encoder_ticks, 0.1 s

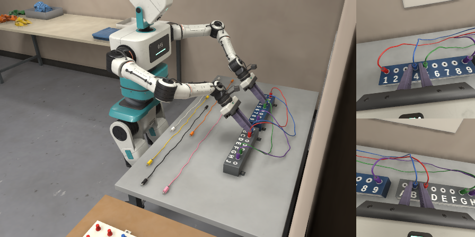R joints 81 18 -102 84 34 -64 87, 655 -59 72, 72 -1 -69, -1 -100 1, 23. L joints 91 44 -115 94 39 -45 81, 655 248 73, 70 0 -71, 1 -100 1, 23. Torso joints 385. Base. Camera 934 -1354 923, -39 76 -52, 90 44 -2
2966,2252,884,3009,2436,1317,3037,23,3080,2553,736,3122,2490,1537,2968,23,385,0,0,2048

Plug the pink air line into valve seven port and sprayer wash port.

2980,2261,882,3047,2439,1294,3050,30,3102,2570,722,3159,2488,1524,2980,30,385,0,0,2048
